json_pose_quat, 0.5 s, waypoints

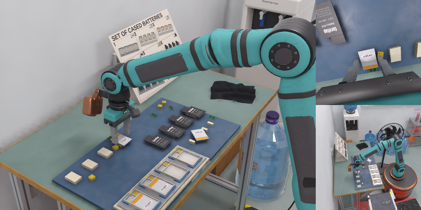R 751 43 43, 0 0 -100, 2 100 0, 53. Camera 34 904 863, 47 -71 -53, -84 -55 0
{"arm": {"position": [0.751, 0.043, 0.043], "rotation": [0.002, -0.009, -1.000, -0.001], "gripper": 0.053}}

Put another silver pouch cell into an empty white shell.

{"arm": {"position": [0.751, 0.043, 0.038], "rotation": [0.001, -0.009, -1.000, -0.001]}}
